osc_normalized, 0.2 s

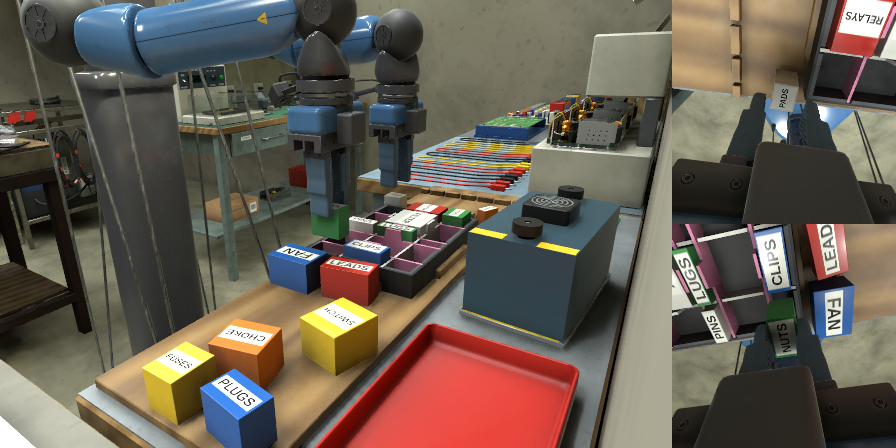R 384 -88 104, 0 0 -100, -4 -100 0, 24. L 368 143 84, 0 0 -100, -9 -100 0, 34. Base. Camera 699 -567 281, -51 79 -34, 85 53 -3

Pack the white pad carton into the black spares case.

[0.000, 0.000, 0.000, 0.000, 0.000, 0.000, 0.52, 0.000, 0.000, 0.000, 0.000, 0.000, 0.000, 0.27, 0.000, 0.000, 0.000]
